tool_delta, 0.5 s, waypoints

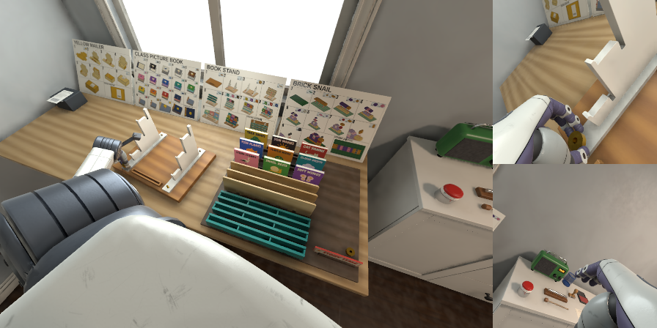R 594 373 47, 32 85 43, 50 -53 68, 96, tips 15 -12 123, 21 106 124, 4 106 125, -13 107 122, -28 104 102. L -533 700 540, 0 100 -1, 70 -1 -71, 19, tips 18 -30 124, 24 -63 125, 6 -64 124, -9 -40 59, -21 -40 54. Base. Head 37 52. Camera 751, 0 79 61, 100 0 0

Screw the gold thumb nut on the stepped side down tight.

R501500500500500500500t500500500i500500500m500500500r500500500l500500500 L498498500501501563486t499498500i500500500m500500500r500500499l500500500 B500499500
